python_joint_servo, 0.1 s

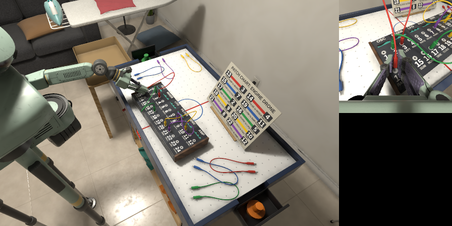R joints -96 85 93 128 74 41 28, 677 47 846, 52 -62 -59, -77 -64 0, 11. Torso joints 604. Base. Camera 151 -592 1660, 47 41 -78, 66 -75 0
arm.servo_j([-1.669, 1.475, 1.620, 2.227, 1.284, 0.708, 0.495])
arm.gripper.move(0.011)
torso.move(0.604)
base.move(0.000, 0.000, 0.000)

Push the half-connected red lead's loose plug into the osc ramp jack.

arm.servo_j([-1.630, 1.565, 1.614, 2.223, 1.299, 0.752, 0.416])
arm.gripper.move(0.008)
